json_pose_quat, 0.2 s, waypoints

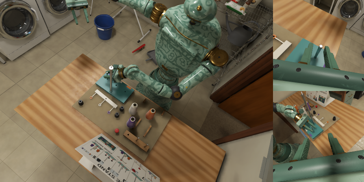R 537 -437 335, 29 77 -58, 94 -35 0, 50. L 556 -199 86, 41 -70 -58, -86 -50 0, 30. Base. Camera 919 269 994, -42 -24 -88, -71 69 15
{"right": {"position": [0.537, -0.437, 0.335], "rotation": [0.262, -0.729, -0.506, -0.379], "gripper": 0.050}, "left": {"position": [0.556, -0.199, 0.086], "rotation": [0.229, 0.772, -0.442, 0.396], "gripper": 0.030}, "base": [0.000, 0.000, 0.000]}

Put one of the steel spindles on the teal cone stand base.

{"left": {"position": [0.556, -0.199, 0.087], "rotation": [0.228, 0.771, -0.443, 0.396], "gripper": 0.033}}
